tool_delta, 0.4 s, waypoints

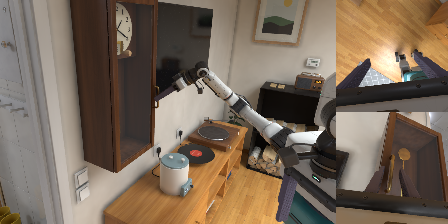R -30 377 1185, -76 61 20, -26 0 -97, 44. L 287 397 358, 0 100 0, -26 0 97, 128. Camera 1681, 2 36 93, 100 -4 0

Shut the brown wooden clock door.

R515501434500500500538 L500500500
